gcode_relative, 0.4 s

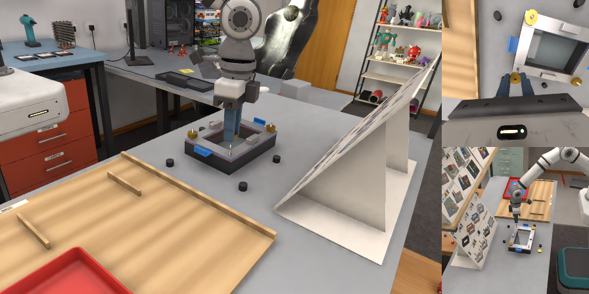R 619 264 100, 0 0 -100, -17 99 0, 22. Base. Camera 881 -238 369, -44 77 -47, 85 52 6

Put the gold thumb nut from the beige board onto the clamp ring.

G91 G1 X0.2 Y5.0 Z-2.3 A-0.3 B0.1 C3.3 S13.4
